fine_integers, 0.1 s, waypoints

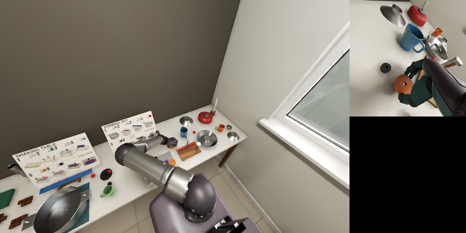R 537 -122 40, 0 0 -100, 12 -99 0, 46, tips 15 15 124, 24 77 125, 6 75 125, -10 40 60, -21 40 54. Base. Camera 16 118 988, 63 -32 -71, -46 -89 0
53651,-12217,3967,-31342,-1942,29,4625,1528,1472,12437,2381,7655,12528,628,7539,12485,-965,3987,6018,-2076,3981,5426,0,0,0

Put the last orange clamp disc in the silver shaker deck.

52388,-10424,9402,-31346,-1910,-1,3176,1594,2895,12241,2288,6893,12424,625,6779,12301,-968,4087,5776,-2075,3967,5266,17,13,1
